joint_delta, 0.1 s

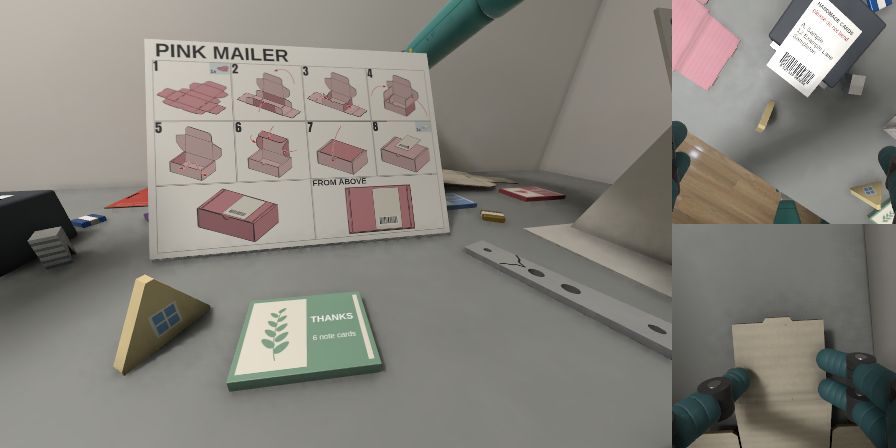R joints 108 88 -117 51 -55 70 -158, 500 -643 843, 0 -1 -100, 72 -70 1, 46, tips 0 -32 145, 12 30 146, -12 31 146. L joints 115 51 -59 80 -84 109 -34, 557 132 1033, 0 1 -100, 0 -100 -1, 126, tips 0 75 145, 12 -74 147, -12 -74 147. Torso joints 405. Base. Head -45 25. Camera 164 -65 966, 64 -64 -42, -71 -71 0

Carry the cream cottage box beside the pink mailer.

R540511496514460534527485t500513497i500488497m500488498 L499500500500500500500500 B500500500
